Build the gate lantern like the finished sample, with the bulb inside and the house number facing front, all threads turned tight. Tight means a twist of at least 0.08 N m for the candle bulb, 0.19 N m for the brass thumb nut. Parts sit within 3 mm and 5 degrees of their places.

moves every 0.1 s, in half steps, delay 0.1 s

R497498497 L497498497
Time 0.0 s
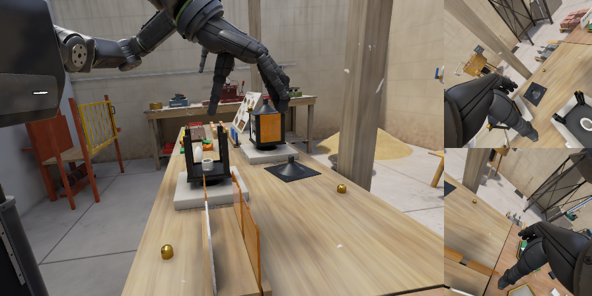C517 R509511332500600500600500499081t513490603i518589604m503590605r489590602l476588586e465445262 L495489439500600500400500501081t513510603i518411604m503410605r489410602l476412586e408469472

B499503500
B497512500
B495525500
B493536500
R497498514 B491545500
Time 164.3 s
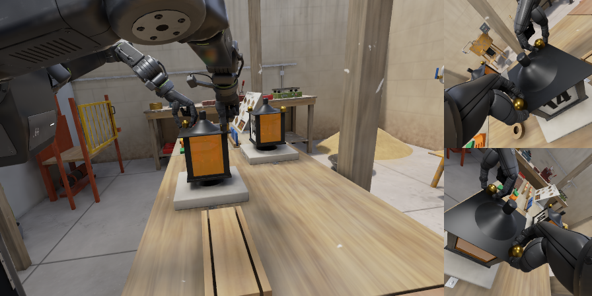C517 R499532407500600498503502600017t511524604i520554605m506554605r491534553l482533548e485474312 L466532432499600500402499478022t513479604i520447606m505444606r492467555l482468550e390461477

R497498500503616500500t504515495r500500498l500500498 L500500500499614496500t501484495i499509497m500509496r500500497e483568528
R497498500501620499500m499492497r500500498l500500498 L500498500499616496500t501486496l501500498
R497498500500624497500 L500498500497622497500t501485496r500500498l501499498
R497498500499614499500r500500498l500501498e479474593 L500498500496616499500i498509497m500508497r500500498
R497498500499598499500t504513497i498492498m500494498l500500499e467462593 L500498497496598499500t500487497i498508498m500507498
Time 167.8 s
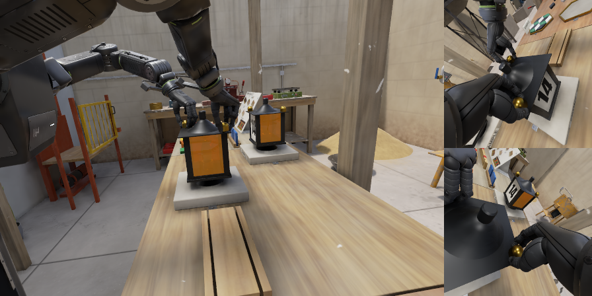C517 R498532407499600500563501578016t512524604i521552606m505555605r492534548l482534544e482466318 L466532432499600501410498543016t514475604i520447605m505446605r492466548l482466544e385470482

R497498497499606499500e473466596 L500498500496608499500
R497498497499568499500t501509497i499494498m500495498r500501500e470460573 L501498499497570497500t498491498i499505499m500505499
R497498497499508499500t500501500i500499500m500499500r500501500 L501498499497508497500t500499500i500501500m500501500r501501501
R497498497500448500500t500499500i500501500m500501500r500499500e503494466 L500498500500448500500t500501500i500499500m500499500
R497498497500404500500t501499500i500502500m500502500r500499500 L500498500501404501500t499502500i500499500m500499500
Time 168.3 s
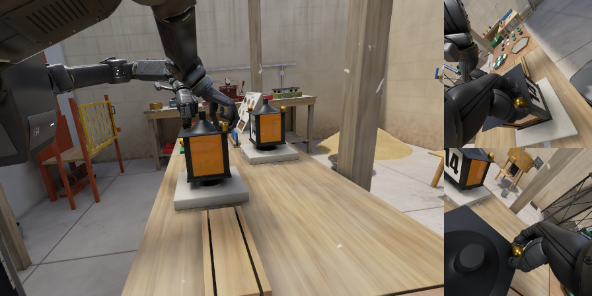C517 R499532408500600500599500515017t512524604i521552606m505555605r492535548l482534543e478459332 L466532432500600500462500593017t515476605i520447606m506446605r491465548l482465543e391480482

R497498497500384500500t500498500i500502500m500502500 L500500497500384500500t499502499i499498499m500498499
R497500497500380500500t500498500i500502500m500503500e518528424 L499500496499380499500t500503500i499498500
R499500499500380500500t500495500i499508499m500506500r500500502l500500501 L497500497499382499500t499505500i499493500m500494500r500500502l500501502e499470493
R500500500503382500500t500496500m500506499r500501504l500499504 L499498499499382499500i499492500m500496500r499500503l500501503
R501498501503382500500t500502500i499502500m501499500r499500507l500499507e529600464 L503498500500380497500t499498500i500498500m499501500r499500506l500501506
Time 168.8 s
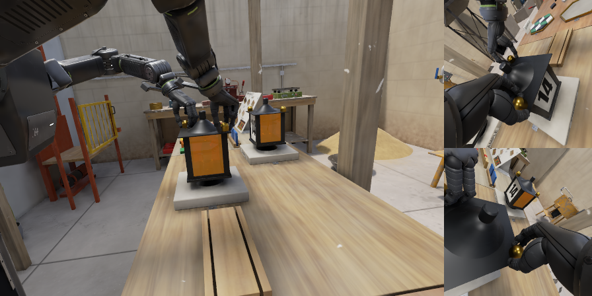C517 R498532407499600498555502583025t512520604i521557606m505559606r492534548l482534543e481463317 L466532432499600500406499534025t514480604i520443605m506442605r493466549l482466544e385471482

R503498500504378501500t500506500i499496500m501495500 L504498499500376497500t499494500i500504500m499505500r499500505
R504500496504372501500i500495500m500495500 L503498497500372497500i500505500m500505500r500500504e590452444
R499498496506380503500t500501500i500494500m500495500 L500498497501380499500t499495500i500505500m500505500e592426422
R496498499504396501500t500499500i500495500m500495500 L499498499503396500500t501500500i500505500m500505500e582412410
R494498500503448503500i500495500m500495500 L499498501503448500500i500505500m500505500e542426431
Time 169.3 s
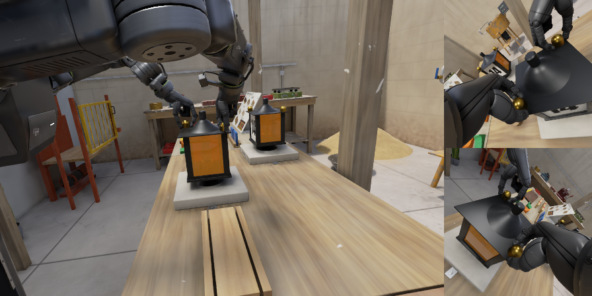C517 R499532407500600499466501594022t513522605i520557605m505557605r491534555l482533550e486483316 L466532432500600499417499444022t511478605i520444605m505444605r492466555l482467550e399463474

R496500501501510501500t500502500i500499500m500499500 L499498501503510500500i500505500m500500499
R496498499500570500500t501509498i499496499m500498499l501500499 L494498500500570500500i500506500m500499500
R496498499499608499500t501515496i499494498m500495497r500500497l501500498e492438446 L493498498500606500500t500497500i500502500m500501500
R496498499500622500500t502517495i499492497m499492496 L496498499500622500500t500491498i499504498m500505499r500500499e418552571
R496498499501622501500l501500498 L496500501500624500500t500486496i498508496m500508497r500500497l500500498
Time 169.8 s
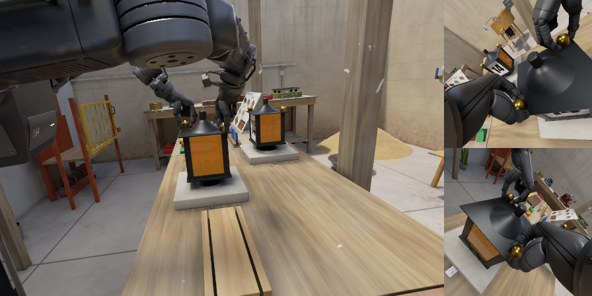C517 R499532407500600500467500595019t512523605i520554606m506554605r491534555l482533550e486482314 L466532432500600499416500446020t513479605i520448606m505445605r492466556l482467550e397456471

R496498499501618501500t504516495i498491497m499492497r500500498l501500498e480422511 L497500503500620500500t500483495i498511496m499510496l501500498
R496498499503616500500r500500498e487452529 L499500501500616497500e463542530
R497498500501616499500r500500498l500500498 L499498501499614496500t499485495r500500498l501499498e482576531
R497498500500620497500 L500498503497618497500r500500498l500500498
R497498500500622497500m500491497r500500498l500500498e483472589 L500498503497622497500r500500498l500500498
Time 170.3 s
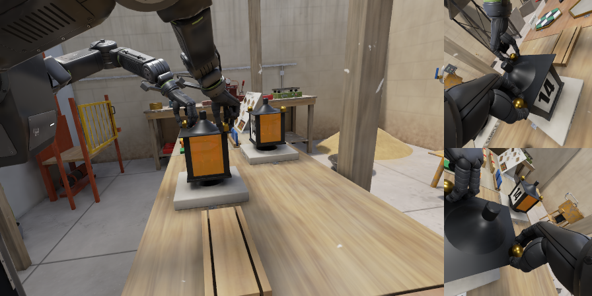C517 R498532407499600500556501583017t511525604i520554605m505554605r491534551l483533547e483466316 L466532432499600501406498535016t514476604i520448606m505447605r492466553l482467548e385467481

R497496500500612497500e477470594 L500498503497614497500
R497496500499594499500t503512497i499492498m500493498e469464589 L500498500496596499500t498488497i499508498m500506498r500500498l500500499
R497496500499538499500t501505499i500497499m500498499 L500498500496540499500t499495499i500503499m500502499r500500499
R497496500499476499500t499500500i500501500m500501500r500500501l500500501e494486491 L500498500499478499500t500501500i499500500m500499500r500500501l500500501
R497498500500422500500t500499500m500502500 L500498500500422500500t500501500i500499500
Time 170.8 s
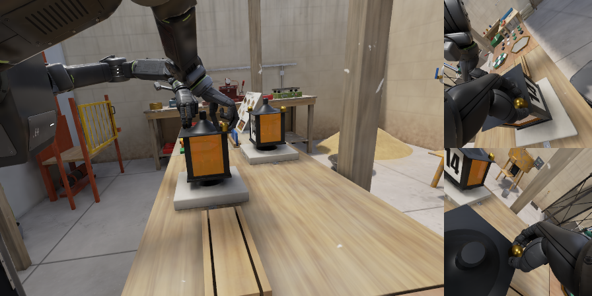C517 R498532407499600501599500514018t511524604i520554605m505554605r492534549l482533545e478459332 L466532432500600500462500593017t515477605i520448606m504447605r492466550l482466545e391480482

R497498497500392500500t500499500i500502500m500502500e518514421 L500500500501392501500t500502500i499498500m500498500
R499498499500382500500t500498500i500502500m500502500 L500500500500380500500t500503500i500498500m500498500
R499500499501380499500t500496500i500505500m500504500r500500501 L499500499499380499500t500505500i499494500m500495500e492460491
R501500499503382500500t501496500m500504499r500500503l500500501 L499500499499382499500t499504500i499491499m500494499r500500502l500500501
R501498501503382500500t501496500m501503499e525578457 L501498499497382497500t498502500i499491499
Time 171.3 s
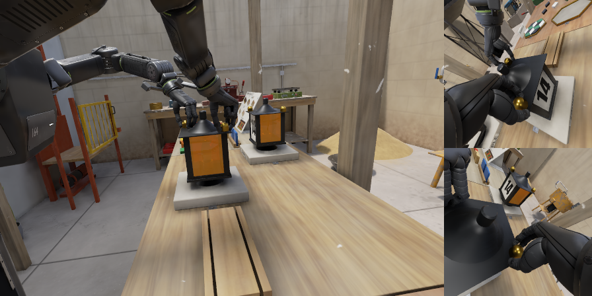C517 R498532407499600499569501572023t511522604i520557605m504558606r492533550l482533546e481462318 L466532432499600501413498550023t515479605i521445606m504443606r492466551l482466546e385469482

R503498500503382500500t501505500i500495500m501495500r500500504l501500504 L503498500500380497500t498494500i500504500m501505500r500500504l500501504
R501498499503376500500i500495500m501496500 L503498497500374497500i500504500m501504500e580470456
R499500496503374503500t501505500i500494500m500496500 L501498496501374499500m501504500e593438430
R497498497503386503500t500499500i500494500m500495500l500500501 L499498499503386500500i500505500m500505500e589418411
R494498500503418503500i500496500 L499496501503418500500t501500499e565420415
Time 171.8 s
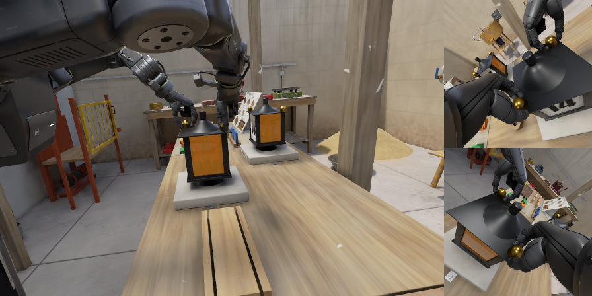C517 R499532407501600499475502597021t513522605i520556605m505557605r492533555l482533550e486480315 L466532432500600498412499452023t512478605i520443605m505443605r492467555l482467550e397463475

R496498501503480500500t500501500i500498499m499500500 L499496501503480500500i500504500m500505500
R496500499500542500500t501508498i499496498m500498498 L499498499503540500500t501499500i500505500m500499500e474488511
R497498497499592499500t501514497i499493498m500496498r500500498l500500498 L496498499500590500500t501499500i500505500e437530555
R496498499500616500500t502517495i498491497m500493497l501500498 L496498499500616500500t501500500i500505500
R497498500503622500500t502515495i498490497r500500497 L496498501500624500500t500495499i499503499m500504499l500500499e418560571
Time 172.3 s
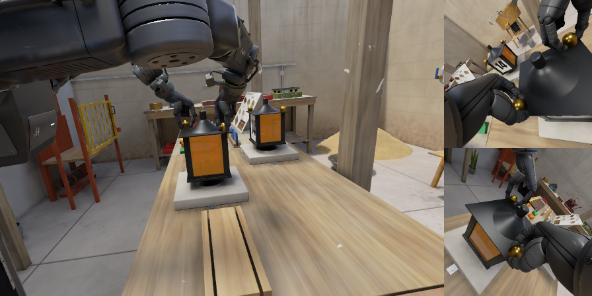C517 R499532407500600499460501592019t512523604i520554605m505555605r492533555l482533550e486482316 L466532432500600500421500439020t513479605i520448606m506446606r492467556l482467550e399455469

R497498500503620500500t503514496i498490497m500492497l501500498e479412501 L496500501501622499500t500488497i499506497m500508498r500500498l501500498
R496498499503616500500r500500498e485442520 L496500501499618499500t501483495i498509496m499510496e451546536
R497498500501614501500r500500498l500500498 L499500501499614499500i498510496r500500497l501500498e473562532
R497498500501618499500r500500498l500500498 L500498500497616497500t500486496i498511496l501500498e494596531
R497498500500626500500 L499498501497624497500m500508497r500500498
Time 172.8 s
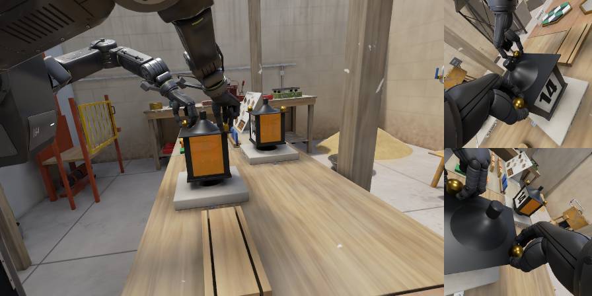C517 R498532407499600500556501583017t511525604i521554605m505554605r492533551l483533546e483466315 L466532432498600501406498535018t514477604i520447606m505447605r492467554l483467548e385466481

R497498500499622499500t502507498i499495499m500496499e480474594 L499498501497622497500t499492498i499505499m500503499r500500499
R497498500499608499500t499500500i500499500m500499500r500500501l500500501e471466597 L500498500496610499500t499500500i500501500m500499500r500500501l500500501
R496496499499580499500t500499500i500501500m500501500e469466580 L499498499496580499500t500501500i500499500m500498500
R496498499499544499500t500499500i500502500m500502500 L497498497497546500500t500502500m500498500
R497498497t501499500i500503500m500502500 Lt500503500i500499499m500497500
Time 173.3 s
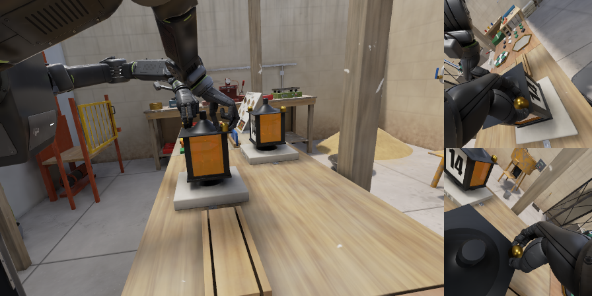C517 R499532407499600501598501519019t510523604i521554605m506555605r492533551l482533546e478459333 L466532432500600501459499591019t514477604i520445606m505446605r492467553l483467547e392481482

Rt501498500i500503500m500503500 Lt500503500i500499499m500497500
R497498497500502500500t502495500i500505500m500505500r500500501l500500501 Lt499504500i499494499m500494500r500500501l500500501
Rt502496500m500504500r500500502l500500502 Li500495500
Ri499503500l500500503 Ll500500501
Rr500500502 Lr499500501l500500501
